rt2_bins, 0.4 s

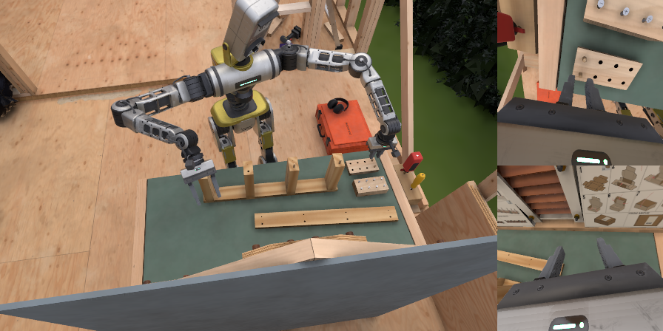R 534 -330 341, 78 0 -62, 0 -100 0, 62. L 514 440 83, 0 0 -100, -28 -96 0, 21. Base. Camera 1036 -355 1317, -49 17 -85, 39 92 -4

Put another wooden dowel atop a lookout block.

0 128 128 128 128 128 128 112 128 127 111 128 128 128 206 128 128 128
